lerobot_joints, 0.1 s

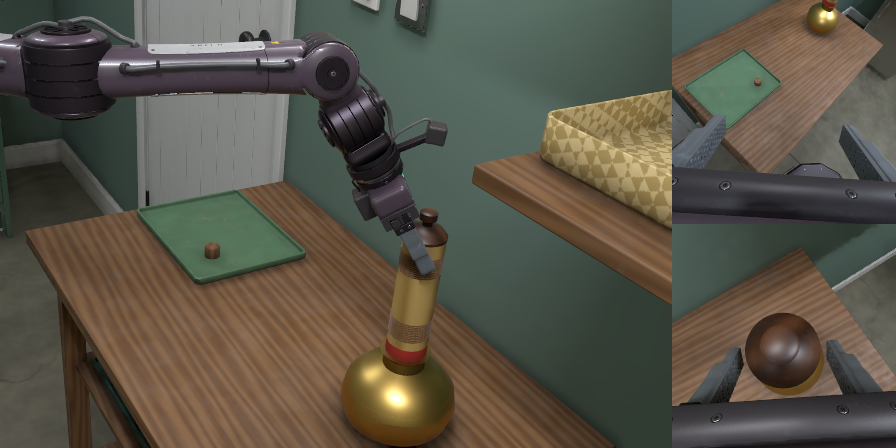R joints 118 76 -120 44 -62 1 -79, 494 -791 300, 38 -36 -85, -68 -73 0, 80. L joints 99 56 -62 125 -66 22 -68, 418 26 468, 20 -70 -68, -91 -39 13, 110. Torso joints 721. Base. Camera -323 -1287 837, 69 54 -48, 65 -75 10
{"right_j1.pos": 118.4, "right_j2.pos": 75.6, "right_j3.pos": -120.2, "right_j4.pos": 43.7, "right_j5.pos": -61.6, "right_j6.pos": 0.6, "right_j7.pos": -78.8, "right_grip.pos": 73, "left_j1.pos": 98.5, "left_j2.pos": 55.9, "left_j3.pos": -62.4, "left_j4.pos": 124.9, "left_j5.pos": -65.5, "left_j6.pos": 22.2, "left_j7.pos": -68.3, "left_grip.pos": 100, "t1.pos": 720.7, "forward.pos": 0.0, "left.pos": 0.0, "turn_left.pos": 0.0}

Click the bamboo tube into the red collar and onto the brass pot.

{"right_j1.pos": 126.0, "right_j2.pos": 76.7, "right_j3.pos": -118.3, "right_j4.pos": 45.4, "right_j5.pos": -68.8, "right_j6.pos": -4.6, "right_j7.pos": -81.3, "right_grip.pos": 73, "left_j1.pos": 98.5, "left_j2.pos": 56.0, "left_j3.pos": -62.4, "left_j4.pos": 124.9, "left_j5.pos": -65.5, "left_j6.pos": 22.2, "left_j7.pos": -68.4, "left_grip.pos": 100, "t1.pos": 720.7, "forward.pos": -0.1, "left.pos": -0.1, "turn_left.pos": 0.0}
